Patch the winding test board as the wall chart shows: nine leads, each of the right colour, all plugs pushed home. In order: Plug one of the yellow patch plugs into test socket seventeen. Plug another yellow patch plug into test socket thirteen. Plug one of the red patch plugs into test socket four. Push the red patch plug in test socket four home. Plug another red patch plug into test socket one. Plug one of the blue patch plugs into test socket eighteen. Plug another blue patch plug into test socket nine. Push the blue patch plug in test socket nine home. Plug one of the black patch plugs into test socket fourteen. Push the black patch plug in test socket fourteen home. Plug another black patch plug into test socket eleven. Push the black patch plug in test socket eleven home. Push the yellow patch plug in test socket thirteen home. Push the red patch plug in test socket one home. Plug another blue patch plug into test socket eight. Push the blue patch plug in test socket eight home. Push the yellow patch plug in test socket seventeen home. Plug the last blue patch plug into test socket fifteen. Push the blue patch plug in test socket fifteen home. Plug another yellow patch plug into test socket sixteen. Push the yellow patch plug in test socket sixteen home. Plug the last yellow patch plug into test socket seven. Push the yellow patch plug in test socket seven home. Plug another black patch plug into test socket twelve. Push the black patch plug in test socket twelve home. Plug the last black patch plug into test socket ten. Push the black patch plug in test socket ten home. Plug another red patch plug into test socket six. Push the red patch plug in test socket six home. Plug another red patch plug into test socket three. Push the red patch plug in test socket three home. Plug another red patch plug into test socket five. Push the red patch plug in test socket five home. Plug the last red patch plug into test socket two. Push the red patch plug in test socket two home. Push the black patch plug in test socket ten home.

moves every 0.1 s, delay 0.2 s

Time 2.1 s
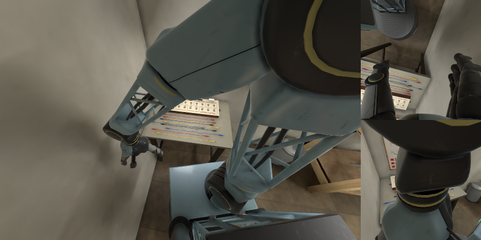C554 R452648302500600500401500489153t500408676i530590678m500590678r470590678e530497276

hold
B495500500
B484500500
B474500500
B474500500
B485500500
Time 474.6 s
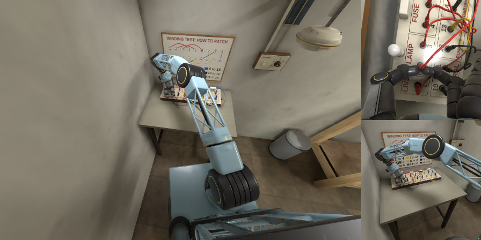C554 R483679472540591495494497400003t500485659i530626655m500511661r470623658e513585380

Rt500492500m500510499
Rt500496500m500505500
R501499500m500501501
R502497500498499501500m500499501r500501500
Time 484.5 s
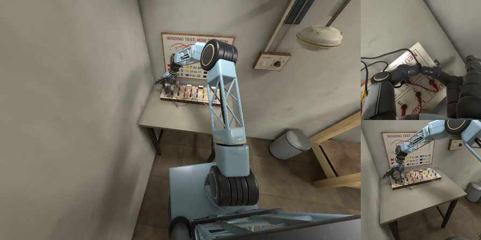C554 R468675458463592489437484576000t500486658i530609669m500509660r470608669e540558373

R500510500i500495503m500482489r500495503
R499512500
R499513500t500513493i500496502m500480488r500496502
hold
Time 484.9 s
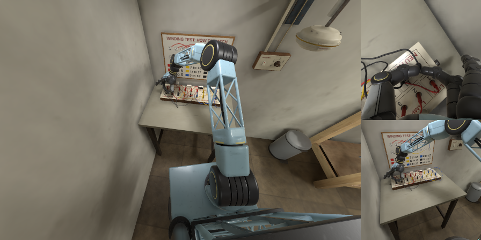C554 R468676458463592489437484576000t500486657i530603672m500510660r470603672e539559374

Rt500514492i500497502m500479487r500497502
hold
R499511501i500498501m500478486r500498501
R499506501t500509495i500505497m500485491r500505497
R500501500t500499499i500516490m500499498r500516490
R500500500t500492501i500521487m500510500r500516490
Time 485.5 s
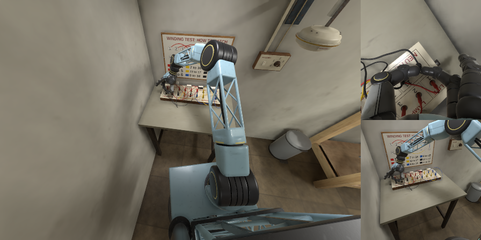C554 R468676458463592489437484576000t500486657i530601673m500510659r470601673e539559373

Rt500490502i500516489m500512501r500516489
Rt500492501i500512490m500512502r500513490
R500498500500500499500t500496500m500505501
R501492500496500496500i500508493m500501500
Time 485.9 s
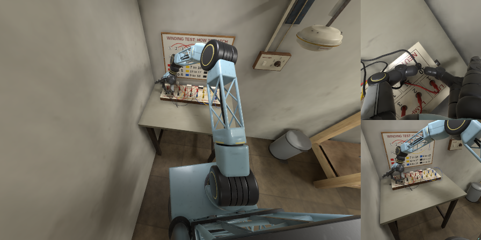C554 R468676458463592488437484576019t500478658i530619662m500520660r470619661e540558373

R503485500491500493500m500499500r500502498
R505479500487500489500i500505496
R508472498485500486500
R511459494490499485500
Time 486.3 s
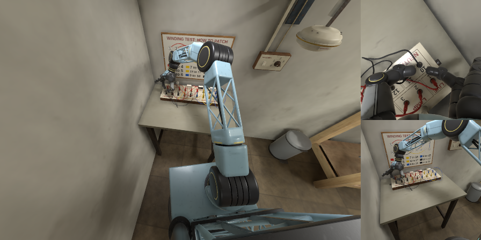C554 R470670457472593478437499577021t500477658i530625657m500521660r470624657e533562374

R516448489496498484500
R524443481501495483500e492465479
R529447476504491483500e497454471
R531465475508488486500e502450465
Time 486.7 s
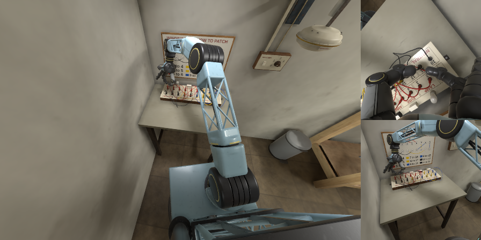C554 R477650453494595471437519575021t500477658i530625657m500521660r470625657e527556370

R530484474510487491500e508450462
R530495474510486493500
R530496474510486494500
R530497472511486495500
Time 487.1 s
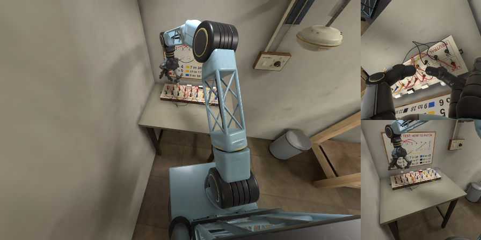C554 R491641442512598485426519565021t500477658i530625657m500521660r470625657e530534354

R532497471512485496500
R532497471513485497500
R532498471513485498500
R534498470513486498500
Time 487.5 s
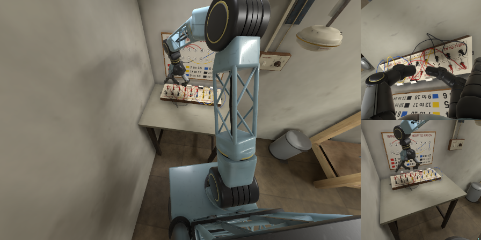C554 R504640431519598506415513550021t500477658i530625657m500521660r470625657e535517334

R535497470514486498500
R535497469514485499500
R536498468515485500500
R537499468515485501500
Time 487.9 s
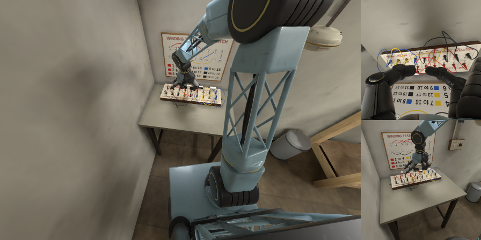C554 R519639418517594530406506532021t500477658i530625657m500521660r470625657e542504310

R529499473511488501500
R519499482507492501500
R510500493504497501500
R503500498
